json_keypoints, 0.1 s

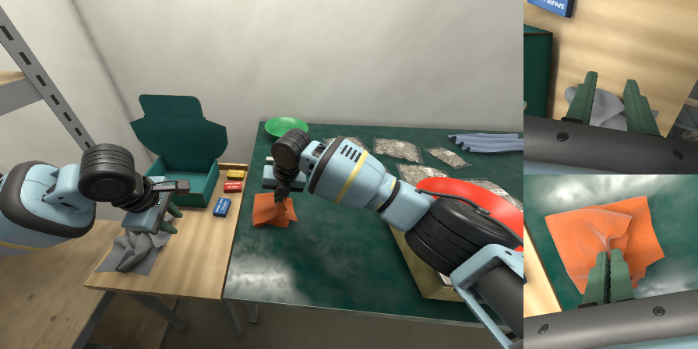R 604 -12 69, 14 8 -99, 1 -100 -8, 3. L 464 245 114, 22 -11 -97, -98 -2 -22, 30. Base. Head 5 42. Camera 214 7 516, 74 6 -67, 9 -100 0
{"right": {"points": [586.9, -21.4, 187.4, 603.4, -0.5, 69.8, 603.7, -23.5, 68.0]}, "left": {"points": [437.9, 258.5, 230.7, 439.5, 245.0, 108.8, 488.7, 245.9, 119.8]}, "base": [0.0, 0.0, 0.000], "head": [0.086, 0.734]}

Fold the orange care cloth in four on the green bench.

{"right": {"points": [589.3, -34.6, 175.5, 603.6, -10.3, 58.1, 603.9, -36.1, 55.7]}, "left": {"points": [438.1, 258.4, 230.6, 439.7, 244.9, 108.7, 488.8, 245.8, 119.7]}}
